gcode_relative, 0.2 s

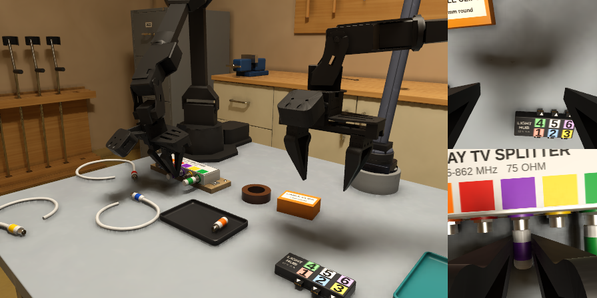R 284 -347 31, -26 3 -96, 8 100 1, 13. L 290 6 109, 2 1 -100, 1 100 1, 66. Camera 787 218 315, -74 -61 -29, -64 77 0

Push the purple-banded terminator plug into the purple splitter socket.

T1 G91 G1 X1.0 Y-0.1 Z0.8 A0.0 B0.0 C0.0 S27.6
T2 G91 G1 X0.1 Y0.0 Z0.0
